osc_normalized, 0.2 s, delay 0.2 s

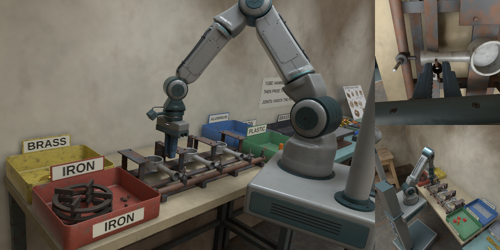R 481 83 90, 0 -1 -100, 97 -26 1, 13. Base. Camera -30 960 470, 44 -86 -26, -87 -48 9

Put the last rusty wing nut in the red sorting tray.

[0.119, 0.224, 0.009, 0.009, -0.003, -0.215, 1.00, 0.000, 0.000, 0.000]
